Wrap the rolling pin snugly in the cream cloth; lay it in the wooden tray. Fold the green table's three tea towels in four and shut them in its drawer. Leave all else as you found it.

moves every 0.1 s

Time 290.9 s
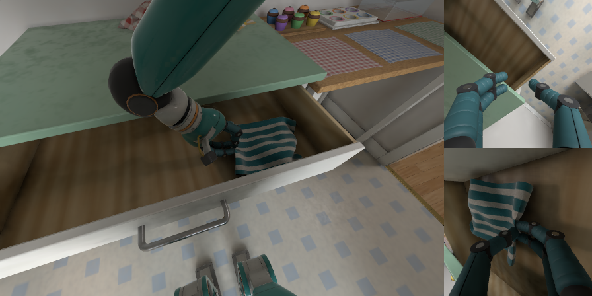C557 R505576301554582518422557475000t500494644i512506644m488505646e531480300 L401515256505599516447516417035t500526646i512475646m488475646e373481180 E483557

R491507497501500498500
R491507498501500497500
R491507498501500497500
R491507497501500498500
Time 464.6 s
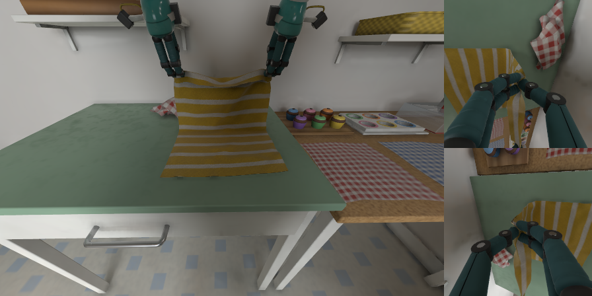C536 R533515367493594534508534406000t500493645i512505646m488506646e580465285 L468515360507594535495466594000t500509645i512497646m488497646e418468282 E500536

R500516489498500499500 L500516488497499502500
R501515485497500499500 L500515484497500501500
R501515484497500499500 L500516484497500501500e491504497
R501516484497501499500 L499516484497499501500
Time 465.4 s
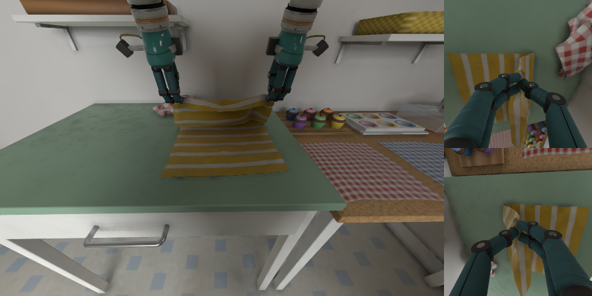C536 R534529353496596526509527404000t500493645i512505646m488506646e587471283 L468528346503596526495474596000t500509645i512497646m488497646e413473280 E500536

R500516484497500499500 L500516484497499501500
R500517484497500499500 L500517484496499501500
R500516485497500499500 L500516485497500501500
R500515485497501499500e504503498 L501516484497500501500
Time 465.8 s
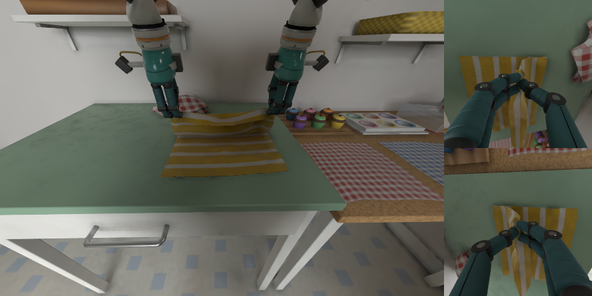C536 R534536346498598522509522403000t500493645i512505646m488506646e589474282 L468536339501598522495478597000t500509645i512497646m488497646e411477279 E500536

R501516484497501499500 L501516484497500501500
R500515484497500499500 L500516485497500501500
R500516484497500499500 L500516485497500501500
R500515487497500499500 L500513487497500500500
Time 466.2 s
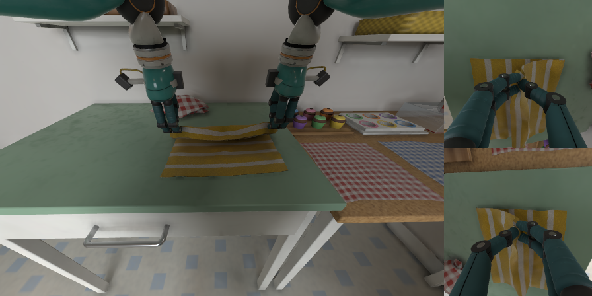C536 R534543339499598518509518402000t500493645i512505646m488506646e591477281 L469542332500598518495482598000t500509645i512497646m488497646e410480278 E500536

R500513489497500500500 L500512488497500500500
R499511489497500500500 L500512489497500500500
R500511489496500500500 L500511489497500500500
R500511489 L500511489497500500500
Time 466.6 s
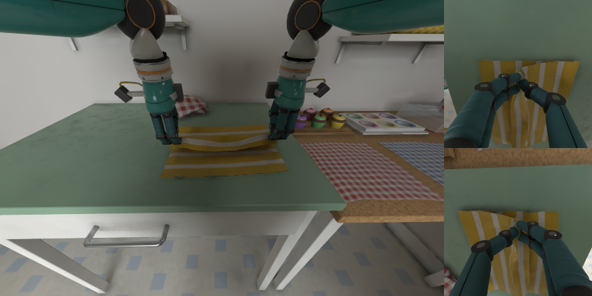C536 R534548334500599513509513401000t500493645i512505646m488506646e592479280 L469548327500599513495487599000t500509645i512497646m488497646e409483277 E500536

R500511489497500500500 L500511489497500500500
R500511489497500500500 L501511490497500500500
R500511490497500500500 L500511490497500500500
R500507494 L500507493
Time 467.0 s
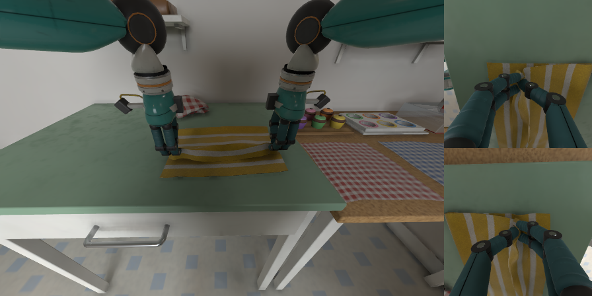C536 R534553330500600509509509401000t500493645i512505646m488506646e593482279 L469552322500600509495491599000t500509645i512497646m488497646e408486276 E500536

L500502498
hold
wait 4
R500500499 L500500499
hold
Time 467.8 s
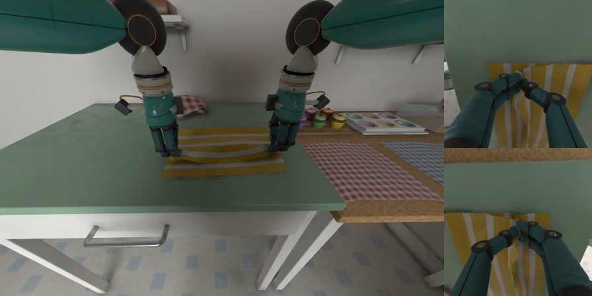C536 R534553330500600509509509401000t500493645i512505646m488506646e593482279 L469552322500600509495491599000t500509645i512497646m488497646e408486276 E500536

hold
hold
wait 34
R501503500498499500500 L500503499498501500500
R501507499496499500500 L499507498497501500500
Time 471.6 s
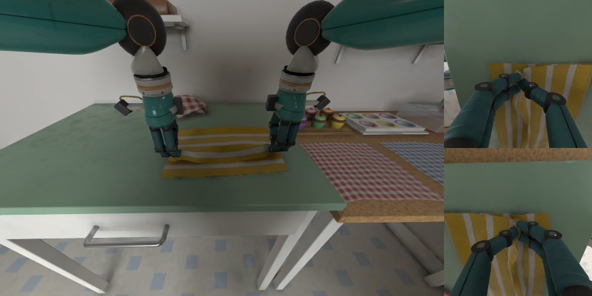C536 R534553329500600508509508401000t500493645i512505646m488506646e592482279 L469553322500600508495492600000t500509645i512497646m488497646e409486276 E500536

R501509499496499500500 L499509497496501500500
R501508499496499500500 L499508498496501500500
R501507499 L499506499
R501507498 L499506499499500500500
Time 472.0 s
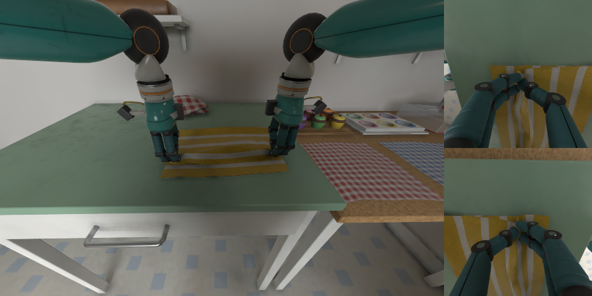C536 R534556329500600503510503401000t500494645i512505646m488506646e591484279 L469556321500600503496497600000t500509645i512497645m488497646e410488276 E500536

R500506499 L500507499
R500506499i500484492m500485493 L500506499t500479488i500514493m500517491
Rt500515492i500489494m500489495 Lt500484491i500509495m500512494
Rt500504498i500498498m500498499 Lt500494497i500500499m500501498
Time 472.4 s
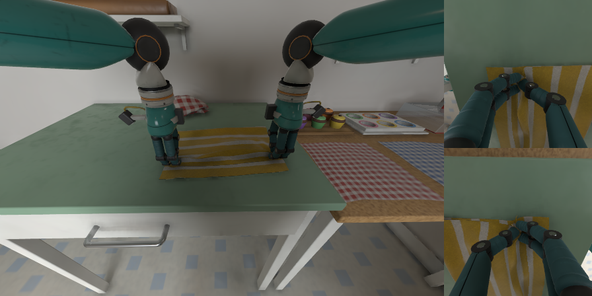C536 R534558328500600503510503401000t500494645i512505646m488506646e591485279 L468558321500600503496497600000t500509645i512497645m488497646e410489275 E500536

Rt500496500i500504500m500503501 Lt500501500i500494501m500494500
Rt500495501i500505501m500504501 Lt500502500i500493501m500493500
Ri500505501m500504501 Lt500503500i500494501
Rt500494501i500507501m500506501 Lt500505500i500492501m500493500
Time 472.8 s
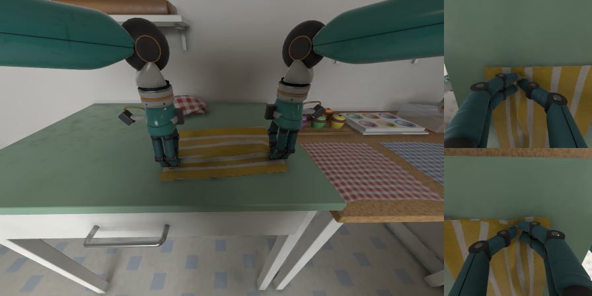C536 R534558328500600503510503401001t500490645i512508646m488509646e591485279 L468558321500600503496497600003t500510645i512491646m488491646e410489275 E500536

R501501499t500493501i500508501m500506501 L500500499t500503500i500493501
R501501498t500492501i500509501m500507500 L500500498t500504501i500492501m500496501
R501501497t500493501i500508501m500507500 L500500497i500494501
R500501497t500491500i500504500m500509500 L500500497t500504500i500492500m500497500
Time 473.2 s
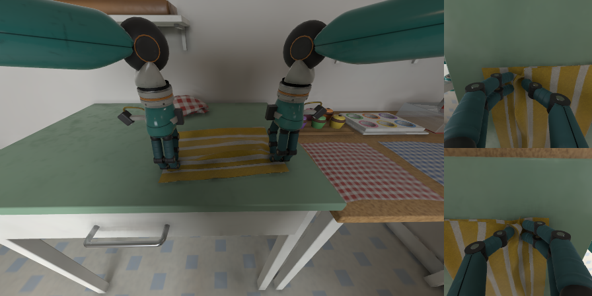C536 R535558328500600503510503401014t500484645i512516647m488514646e591485279 L468558320500600503496497600013t500515646i512484647m488486647e409489275 E500536

R500501497t500492501m500508501 L500501497i500494500m500497500
R501501497t500491501i500504500m500509501 L500501497t500504500i500494500m500495500
R501501497 L500500497t500503500i500495500m500495500
R501501497t500493500i500504500m500508500 L500500497t500505500i500493500m500493500
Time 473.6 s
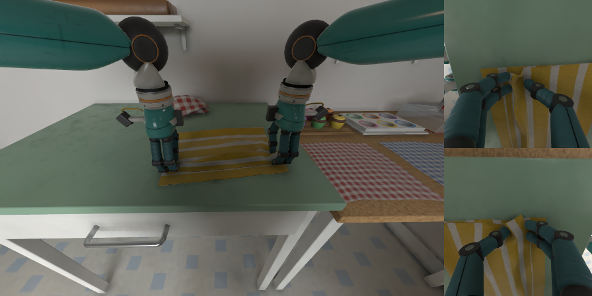C536 R535558326499600503510503401026t500477646i512519646m488521646e592485278 L469558318500600503496497600021t500519646i512479646m488482646e409489275 E500536

R501501497 L500500497i500494501m500494501
R501501497t500494500i500504500m500508500 L500500497t500505500i500494501m500492501
R501501497m500507501 L500500497
R501500497t500496500i500499500m500506501 L500501497t500504500i500494500m500492500
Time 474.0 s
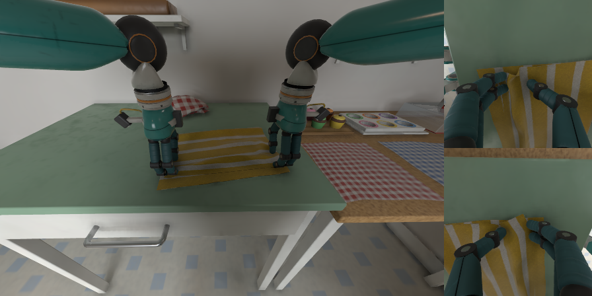C536 R535558325500600503510503401036t500471645i512522646m488527646e593485278 L469558317500600503496497600033t500524646i512473647m488476647e408489274 E500536

R500500497t500499500i500500501m500503501 L500501497t500503500
R500501497t500502500i500499500m500500501 L500501497i500497500m500495500
Rt500507499i500497499m500496500
R500501499t500511498i500493498m500493499 Li500500501m500498500
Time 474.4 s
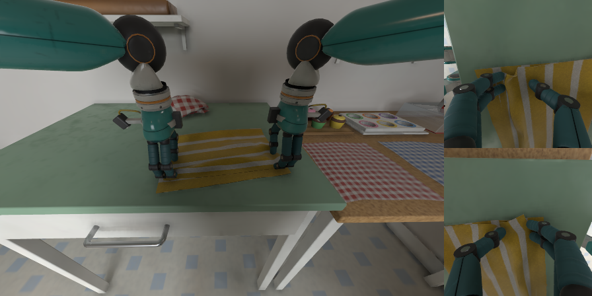C536 R535558324500600503510503401035t500472645i512521646m488526646e594485277 L469558316500600503496497600039t500527646i512470646m488471646e407489274 E500536

Li500501501m500499500
Rt500504499 Lm500500501
Rt500501500i500498500m500498500 Li500501500m500501500
Rt500499501i500500501 Li500502500
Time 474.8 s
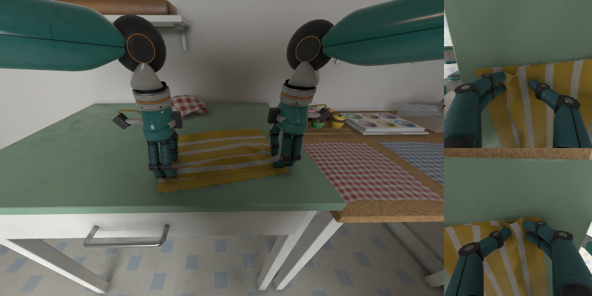C536 R535558324500600503510503401021t500480644i512515645m488521645e594485277 L469558316500600502496498600039t500527646i512471647m488471647e407489274 E500536

R500498500t500498501i500501501m500501501 L500499501m500502500
R500494500t500498501 L500494501i500502500
R500490500 L500490501i500502500m500502500
R500488500t500497501i500507501m500502501 L500488500
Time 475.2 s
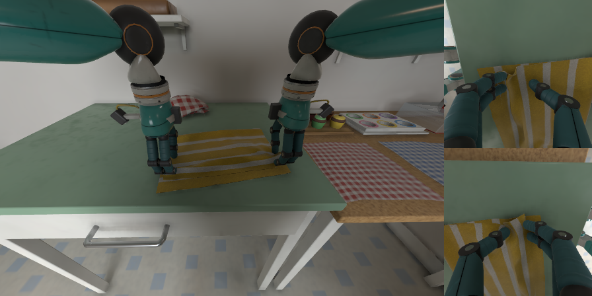C536 R535555324500600503510503401024t500478645i512516646m488522646e594484277 L469555316500600503496497600037t500527646i512473647m488473647e407488274 E500536

R500488500t500495501i500510501m500504501 L500488499
R501486500m500504500 L499487499
R502485500 L498486500
R502485500 L498485500
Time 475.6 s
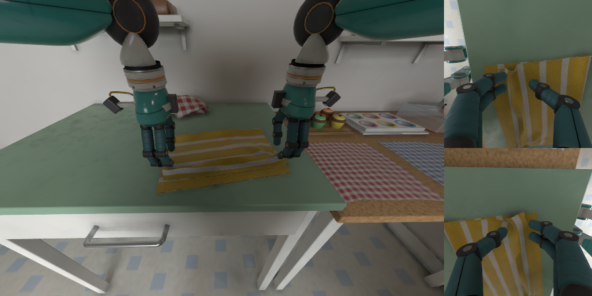C536 R536550324500600503510503401035t500474646i512525647m488525646e596481278 L468550316500600503496497600036t500527646i512474647m488473647e406485275 E500536

R502488499 L498487500
R501494500
R500499500
L500501499
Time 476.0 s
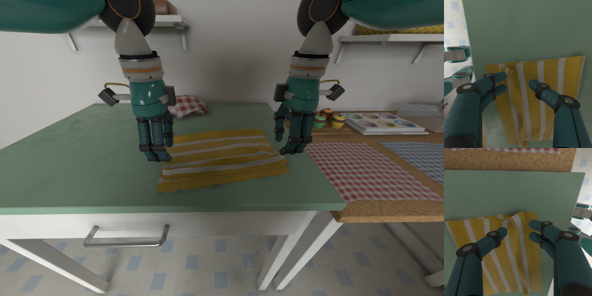C536 R536547323500600503510503401036t500473646i512526647m488526646e596479278 L468546316500600503496497600036t500527646i512474647m488473647e405483275 E500536

hold
R499500502t500501500i500499500 L500501501500499500500t500498500i500501500
R496502507500499500500t500506498i500495498m500496499 L500503504499498500500t500493498i500505499m500505499
R494504511499498500500t500505500i500495500m500496500 L501505505499497500500t500495500i500505500m500505500
R494505513499497500500t500503500m500496500 L501505506500496500500
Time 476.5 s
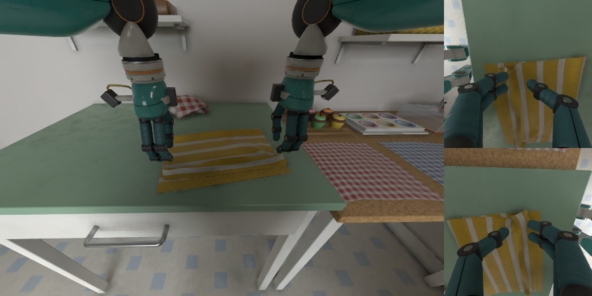C536 R535547326500600502512502401029t500478645i512523646m488524646e593480279 L468547317500600502494498600028t500522645i512477646m488477646e406484275 E500536

R494504513t500503501i500496501m500497501 L501505506500496500500t500497501i500504501m500504501
R493504512500498500500m500496500 L501505506499496500500t500499500i500501500m500501500
R494504512500497500500t500505500i500495500m500496500 L501505506499496500500t500493498i500505499m500505499
R494504512m500495500 L501505506500495500500t500496500i500505500m500505500
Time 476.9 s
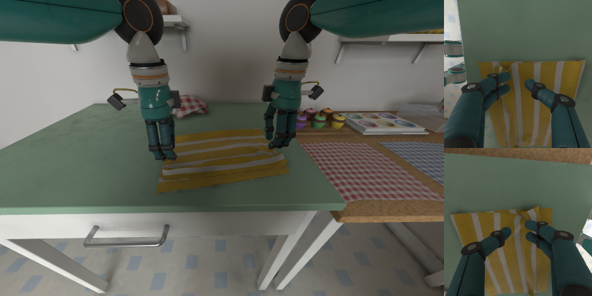C536 R532549332499600501516501401021t500481646i512519647m488520646e587481281 L468550320500600501487499599022t500519645i512480647m488480646e408485276 E500536

R494504513499498499500t500505500i500494500m500495500 L502505506500496500500t500495499i500505499m500504499
R493504512499497499500i500496500m500495500 L502505505500496500500t500501501i500501500m500501500
R494505510500498500500t500502499i500498499m500498499 L501506505500496500500t500499500i500502500m500501500
R497507506t500508497i500494498m500494498 L500507503t500491497i500507498m500507498
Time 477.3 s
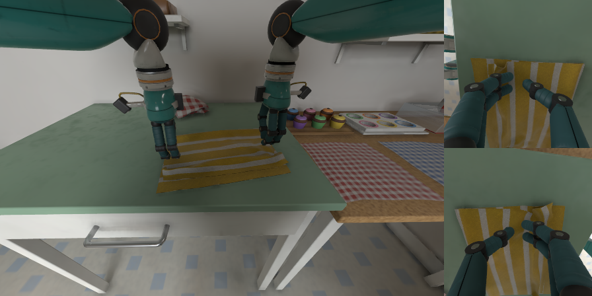C536 R529551337500600500519500402012t500485645i512514647m488514646e580482283 L469552322500600501481499598016t500516645i512484646m488483646e411486276 E500536

R500510502t500501500i500499500m500499500 L500508500t500498500i500503500m500504500
R500511500t500499501 L500508499t500494498i500505498m500505499
R500511499i500502501 L500509500t500503502i500499501m500498501
R500511500m500500501e498502499 L500509501t500499500i500501500m500501500
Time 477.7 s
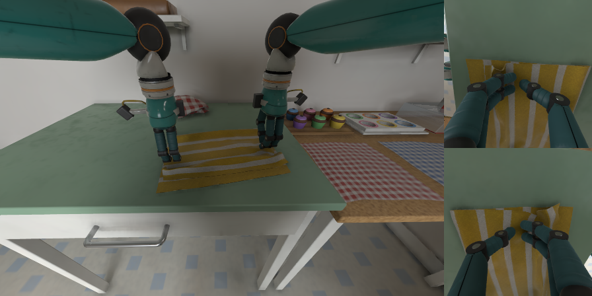C536 R529555337500600500519500402008t500487645i512512646m488513646e579484283 L469555322500600500481499598005t500511644i512489645m488488645e411488276 E500536

R501510498 L501507498t500503501i500498501m500499501
R501504492 L501504492t500502501
R502502487 L502502487
R503500486 L502500486
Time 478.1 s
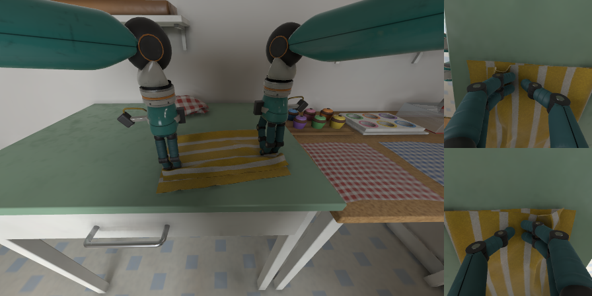C536 R529558335500600501519501402009t500486645i512513647m488513647e582485282 L469558320500600501481499598009t500513645i512488646m488487646e410490275 E500536

R503500485 L503500486
R503501486 L503500485e494498498
R502501486 L502500485
R502500485 L502500486
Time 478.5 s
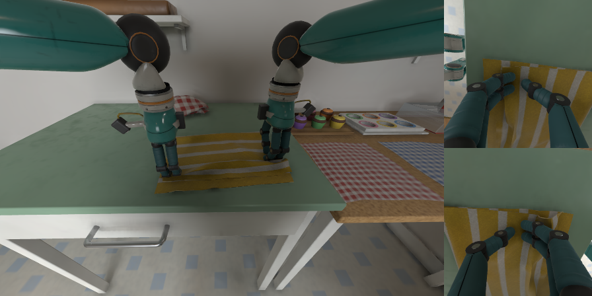C536 R530558328500600501519501402009t500486645i512512646m488513647e587485280 L470558313500600501481499598010t500514645i512488646m488487646e408490274 E500536

R503500485 L502501486499500499500
R503501486i500501500 L503500486
R502501486 L503500486
R502500486 L503500486
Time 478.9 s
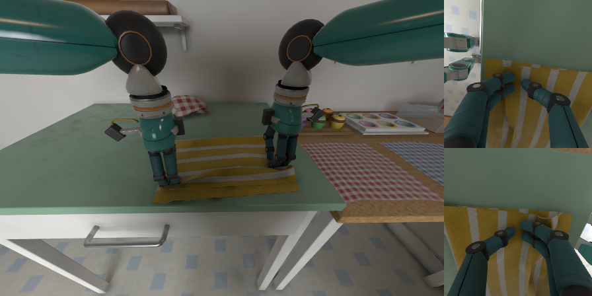C536 R532558321500600501519501402009t500486645i512512646m488512647e592485278 L472558307500600500481500598010t500514645i512488646m488487646e406491273 E500536

R502500488m500501500 L502500488
Ri500502501
R500501498
hold
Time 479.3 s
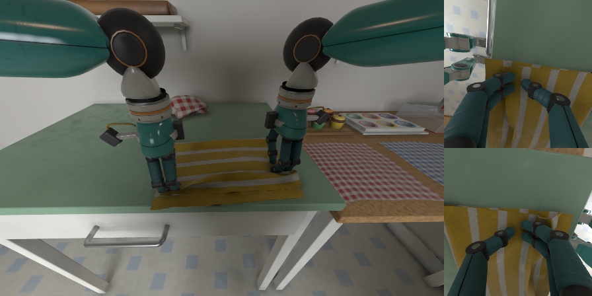C536 R532558318500600501519501402010t500486645i512513646m488513647e594485277 L472558303500600500481500598010t500514645i512488646m488487646e405491272 E500536

hold
R500496500t500498500i500503500m500502500 L500497500t500502500i500498500m500498500
R500492500t500496500i500506500m500504500 L500493500t500504500i500496500m500496500
R500489501i500504500 L500491500
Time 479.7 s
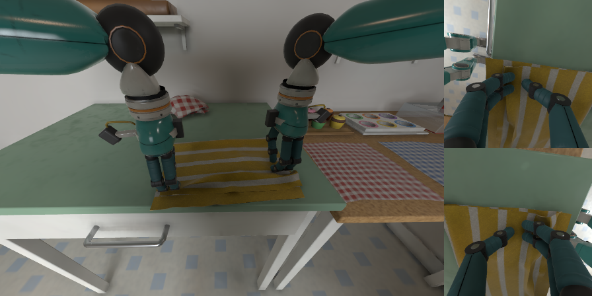C536 R532557318500600501519501402012t500485645i512514647m488514647e594485277 L472557303500600500481500598011t500515645i512487646m488486646e405490273 E500536

R500490500t500496500i500503500m500504500 L500492500t500504500i500496500m500496500
R500490500 L500492500t500502500
R500491500t500496500i500503500m500504500 L500492500t500504500i500495500m500496500
R500493496500502500500i500503500 L500494501
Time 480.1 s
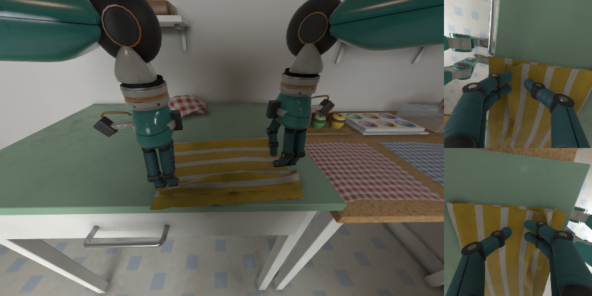C536 R532552318500600501519501402021t500480645i512518647m488518647e595482278 L472553303500600500481500598021t500520645i512482646m488482646e405488273 E500536

R501497492499503500500t500496500i500504500m500504500 L499497501500501500500t500504500i500496500m500496500
R501499490499503500500t500496500i500504500m500504500 L499498501t500504500i500496500m500496500
R501498490499504500500t500496500i500504500m500504500 L499498502499501500500t500504500i500496500m500496500
R501498490499504500500t500496500i500505500m500505500 L499498502499501500500t500504500i500496500m500495500
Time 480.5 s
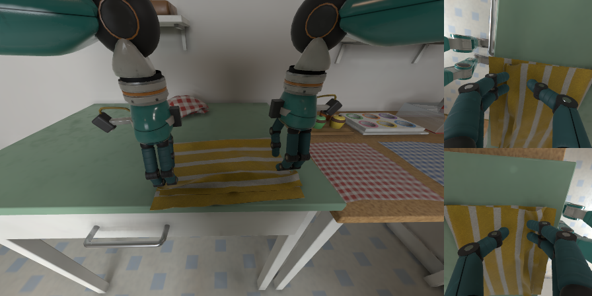C536 R533551314500600500514500401030t500476645i512523647m488523647e597482277 L472552304500600500482500598030t500524646i512477646m488477646e405488273 E500536

R501499490499504500500t500496500 L499498502499501500500t500504500i500496500m500496500
R501499490499504500500t500495500i500505500m500505500 L499498502499501500500t500505500i500495500m500495500
R500498491500504500500 L499498502500501500500
R500499495t500498500 L499499501500501500500t500502500
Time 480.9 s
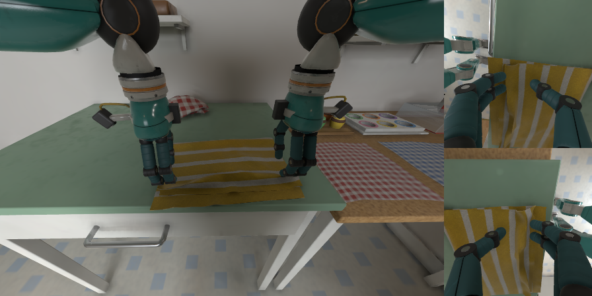C536 R533550310500600499508499400041t500470645i512528647m488528647e599482276 L471551305501600499484501599041t500530646i512472646m488472646e405487273 E500536

hold
hold
R497503500 L511502501500502500500
R493505500499499500500 L522504501500505500500
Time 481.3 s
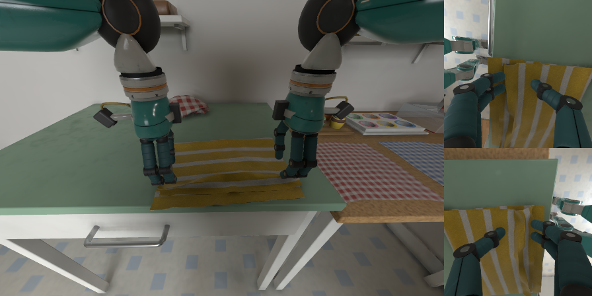C536 R533551310500600499507499400042t500470645i512529647m488529647e599482276 L473551305501600499485502599042t500530646i512471646m488471646e406487274 E500536

R491506500e492500504 L527504501500506500500
R492505500500499500500 L524504501500505500500
R495507500 L515506500500503500500
R498509500 L505508500
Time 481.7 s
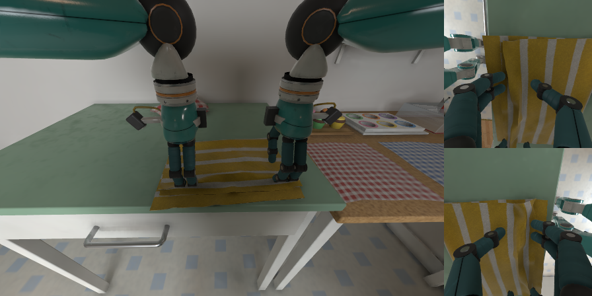C536 R530554310500600498508498400042t500470645i512529647m488529647e595483277 L483553306500600498492502600042t500530646i512471646m488471646e415489277 E500536

R500509500 L500509501
R500509500 L500509501
R500508500 L500508500
R500506500 L500507500
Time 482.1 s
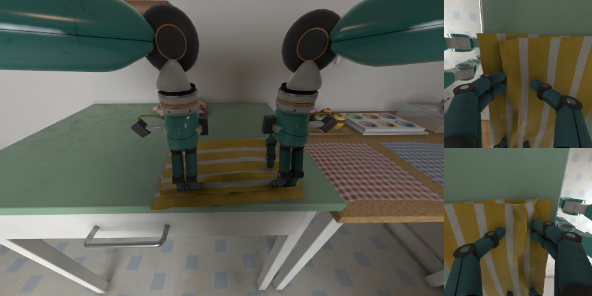C536 R529558310500600498508498400042t500470645i512529647m488529647e595485277 L483557306500600498493502600042t500530646i512471646m488471646e415491277 E500536

R500506500 L500506500
R500506500 L500505500
L500503500
hold
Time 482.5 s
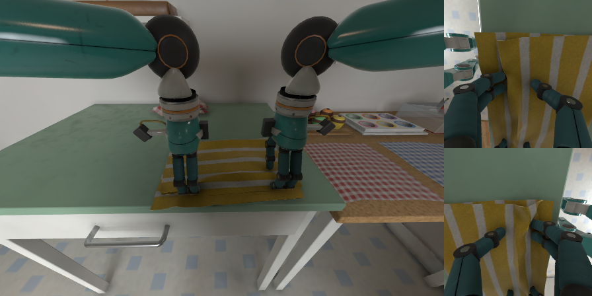C536 R529559310500600499508499400042t500470645i512529646m488529646e595486277 L483559306501600498492502600042t500530645i512471646m488471646e416492277 E500536

Li500500501
hold
Rt500497500i500501500m500501500 Lt500502500i500498501m500497501
R500504499i500502500 L500502500
R500504498t500495500i500504500m500504500 L500502499t500505500i500495501m500495501
R501504497t500495501 L500502498i500494501m500494501
R501504497t500493501i500507501m500507501 L499502497t500505500i500492501m500492501
R501503497t500493501i500507501m500507501 L499502497t500504500i500491500m500491500
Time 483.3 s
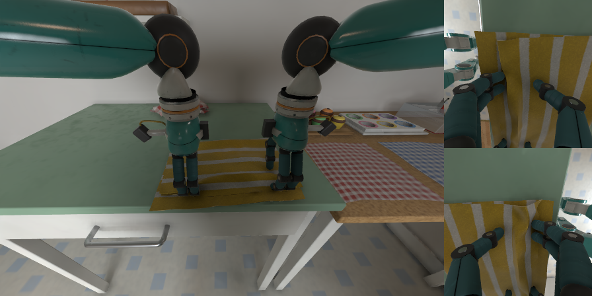C536 R529559309500600499508499400046t500468645i512531646m488531646e595486276 L483559305501600498493502600049t500535645i512469647m488469647e415492276 E500536

R501504497t500491501i500509501m500509501 L500502497i500490500m500490500
R501504497t500492501i500509501m500509501 L500502497t500502500i500491500m500490500
R501504497t500492501 Li500493500
R501504497i500507501m500507501
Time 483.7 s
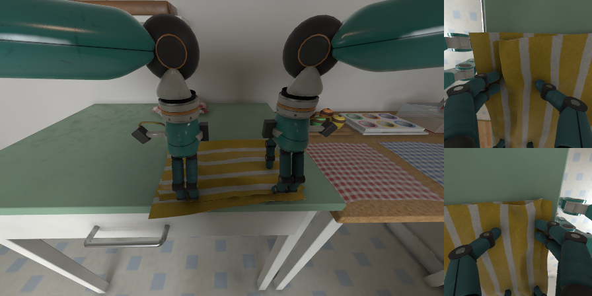C536 R529559308500600499508499400057t500462646i512536646m488536646e596486276 L483559304501600498492502600059t500537645i512461646m488461646e415492276 E500536

L499501499
Rt500498500i500503500m500503500 Lt500502501m500497501
Rt500505499i500496500m500497500 Lt500499500
Rt500512498i500492499m500492499 Lt500495499i500503500m500503500
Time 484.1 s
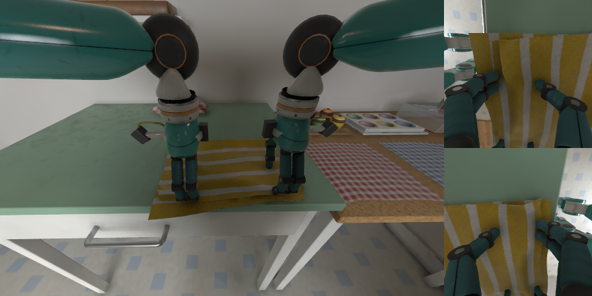C536 R529559308500600499508499400059t500461645i512537646m488536646e596486276 L483559304501600498492502600061t500537646i512459646m488460646e415492276 E500536

Rt500515498i500489499m500489499 Lt500491499i500507500m500507500
Ri500490499 Lt500490498i500509499m500508499
Rt500506500m500493500 Lt500493499
Ri500496500 Lt500508501i500499501m500499501
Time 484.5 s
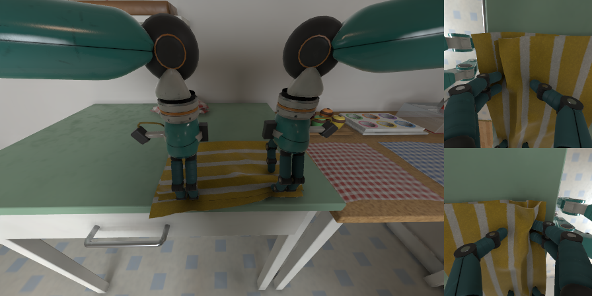C536 R529559308500600498509498400036t500474644i512527645m488527645e596486276 L483559304501600498492502600045t500528644i512466646m488466646e415492276 E500536

Rt500500501 Li500496501
Rt500499501i500498501 L500501500m500496501
Ri500499501 Li500496501
Rm500499501 Lm500496501
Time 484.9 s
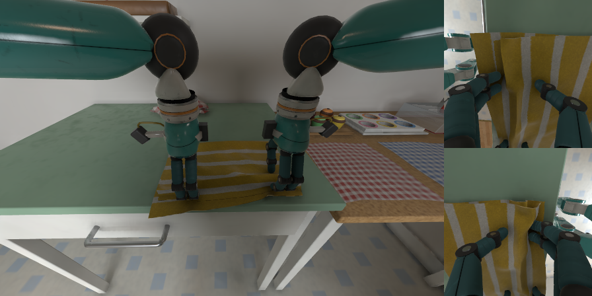C536 R529559308500600499509499400034t500475644i512525646m488525646e596486276 L483559304501600498492502600056t500537645i512464647m488464647e415492276 E500536

hold
Rt500498501
Lm500497500
L500502501
Rt500495501i500503501m500503501 L500502506
